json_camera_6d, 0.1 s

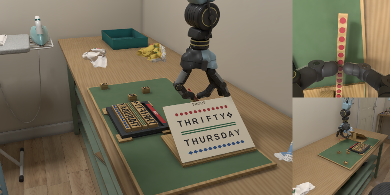R 171 1 990, 1 91 42, 99 -7 14, 7, tips 0 -17 158, 30 104 171, 0 13 160, -30 104 171. Camera 484, 1 -91 -41
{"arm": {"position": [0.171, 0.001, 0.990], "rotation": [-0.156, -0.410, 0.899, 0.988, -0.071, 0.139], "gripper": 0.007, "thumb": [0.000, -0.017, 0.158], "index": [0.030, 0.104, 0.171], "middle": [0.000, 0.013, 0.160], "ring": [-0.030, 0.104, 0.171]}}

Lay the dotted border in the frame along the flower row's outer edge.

{"arm": {"position": [0.121, -0.003, 0.976], "rotation": [-0.225, -0.406, 0.886, 0.974, -0.091, 0.205], "gripper": 0.000, "thumb": [0.000, -0.015, 0.157], "index": [0.030, 0.103, 0.172], "middle": [0.000, 0.009, 0.158], "ring": [-0.030, 0.103, 0.172]}}
